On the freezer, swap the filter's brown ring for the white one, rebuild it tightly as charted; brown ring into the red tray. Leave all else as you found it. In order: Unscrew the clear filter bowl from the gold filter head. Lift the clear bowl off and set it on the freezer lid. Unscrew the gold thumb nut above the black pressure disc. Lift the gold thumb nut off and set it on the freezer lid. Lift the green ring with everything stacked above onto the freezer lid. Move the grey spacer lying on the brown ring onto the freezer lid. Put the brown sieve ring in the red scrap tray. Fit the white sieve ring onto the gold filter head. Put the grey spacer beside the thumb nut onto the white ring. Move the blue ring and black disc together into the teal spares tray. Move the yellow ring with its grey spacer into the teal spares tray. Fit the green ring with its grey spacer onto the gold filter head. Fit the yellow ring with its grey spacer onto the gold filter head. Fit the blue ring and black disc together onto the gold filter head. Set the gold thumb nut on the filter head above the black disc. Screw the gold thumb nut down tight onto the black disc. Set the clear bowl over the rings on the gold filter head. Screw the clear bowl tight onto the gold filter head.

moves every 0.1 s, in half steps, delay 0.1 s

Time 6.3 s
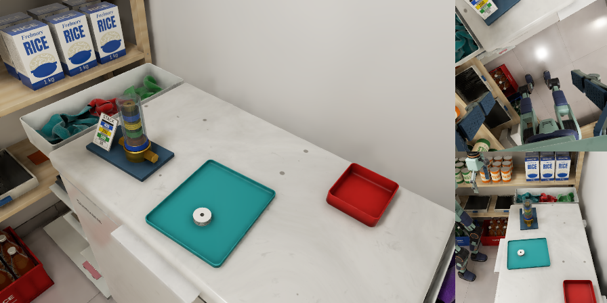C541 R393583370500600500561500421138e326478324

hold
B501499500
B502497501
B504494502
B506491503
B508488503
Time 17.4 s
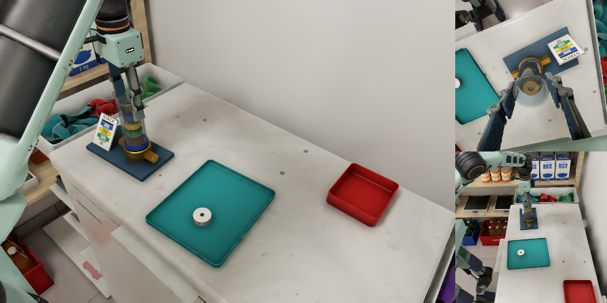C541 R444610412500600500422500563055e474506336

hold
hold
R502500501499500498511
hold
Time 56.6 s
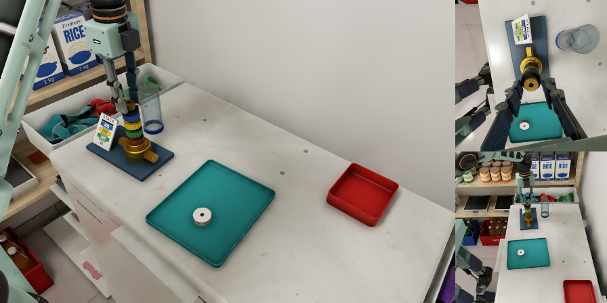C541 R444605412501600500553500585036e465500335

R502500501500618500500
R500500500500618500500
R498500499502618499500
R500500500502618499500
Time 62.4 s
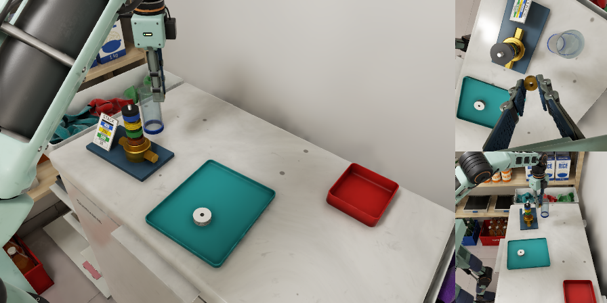C541 R461607424500600498505502600023e476512342

R529588523502606499500
R522592517502606499500
R518592511502606499500
R510590507502600499500
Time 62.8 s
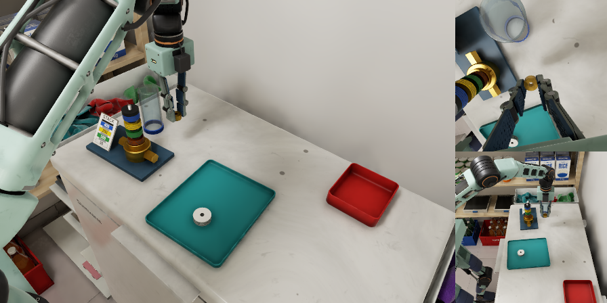C541 R468626429500600499575501566023e474520349

R505576504502574499500
R501560502502544499500
R500538500500518500500
R498522499500506500500
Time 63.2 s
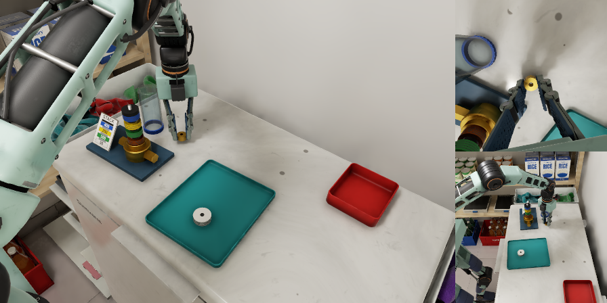C541 R470643430501600499599499517023e471527355

hold
R500502500
hold
hold
R500504500500500500514
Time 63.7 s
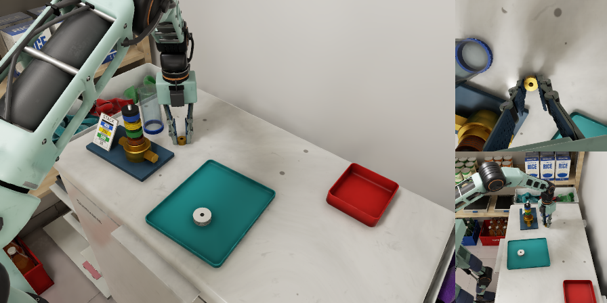C541 R470646430501600499599499514023e471529356

hold
hold
hold
hold
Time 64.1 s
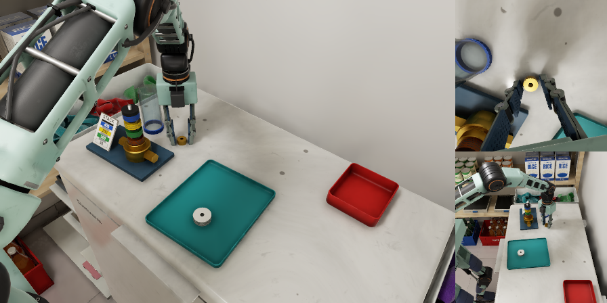C541 R470646430501600499599499514037e471529356

hold
R500490500
R500476500
R500454500500502500517
R500430500500508500500
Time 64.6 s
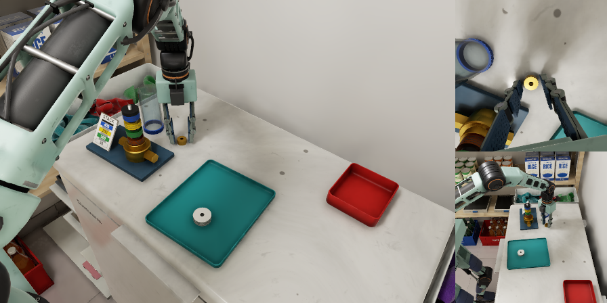C541 R470644430501600499599499514037e471528355

R500410500500514500500
R499404498500516500500
R491406495500516500500
R476410491500514500500e487456473
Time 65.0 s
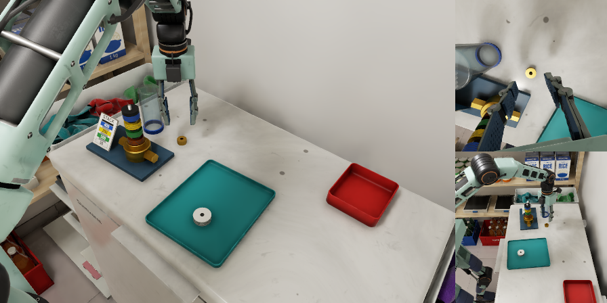C541 R470626430501600500600499505054e469518350

R457420484498514499500
R441432475498516499500
R431442466500516500500
R429452455500516500500
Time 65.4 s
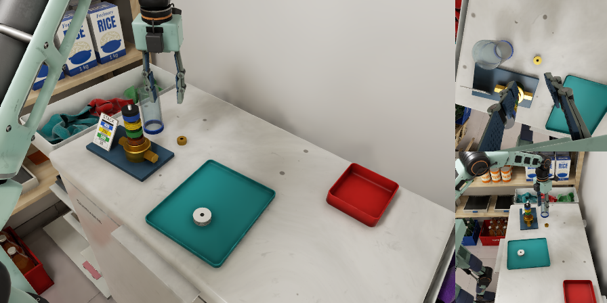C541 R461608427501600500600499494054e464508344

R436464447499514502500
R441482442498514501500
R457502453498512501500
R478520475
